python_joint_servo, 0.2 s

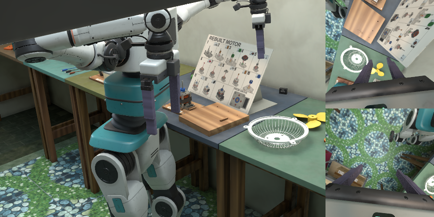R joints 0 111 17 118 -63 95 -148, 331 -386 319, 0 0 -100, 0 100 0, 128. L joints 134 79 -118 115 -80 98 -133, 385 391 277, 8 2 -100, -21 98 0, 54. Torso joints 401. Base. Camera 796 -1267 771, -43 81 -39, 89 44 -6
right.servo_j([0.008, 1.935, 0.305, 2.052, -1.103, 1.660, -2.586])
right.gripper.move(0.128)
left.servo_j([2.338, 1.371, -2.052, 2.007, -1.392, 1.703, -2.320])
left.gripper.move(0.054)
torso.move(0.401)
base.move(0.000, 0.000, 0.000)

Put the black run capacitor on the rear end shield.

right.servo_j([0.007, 1.935, 0.305, 2.051, -1.103, 1.660, -2.586])
left.servo_j([2.347, 1.398, -2.036, 1.957, -1.428, 1.745, -2.237])
